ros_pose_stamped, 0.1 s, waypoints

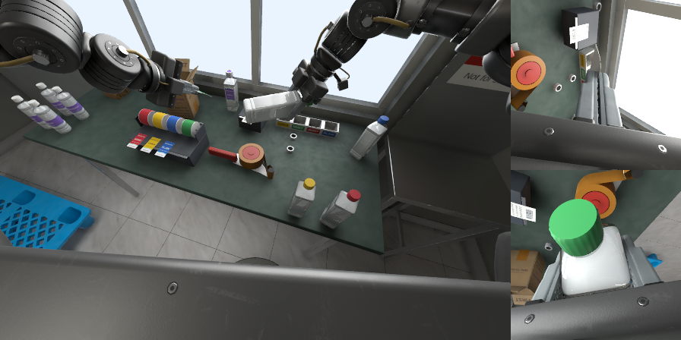R 589 -67 1085, 1 45 -89, -96 -25 -14, 53. L 583 214 1139, 70 -35 -62, 52 -34 78, 0. Base. Camera 122 5 1426, 56 4 -83, 6 -100 0
right_pose: {position: {x: 0.5895, y: -0.0672, z: 1.0852}, orientation: {x: -0.778, y: 0.584, z: 0.134, w: 0.190}}
right_gripper: {position: 0.0533}
left_pose: {position: {x: 0.5829, y: 0.2145, z: 1.1394}, orientation: {x: 0.782, y: 0.446, z: 0.239, w: 0.363}}
left_gripper: {position: 0.0003}
base: {forward: 0.0000, left: 0.0000, turn_left: 0.000}

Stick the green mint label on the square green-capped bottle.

right_pose: {position: {x: 0.5884, y: -0.0669, z: 1.0877}, orientation: {x: -0.778, y: 0.582, z: 0.135, w: 0.195}}
right_gripper: {position: 0.0433}
left_pose: {position: {x: 0.5847, y: 0.1585, z: 1.1785}, orientation: {x: 0.826, y: 0.376, z: 0.214, w: 0.362}}
left_gripper: {position: 0.0004}
base: {forward: 0.0004, left: 0.0000, turn_left: 0.000}
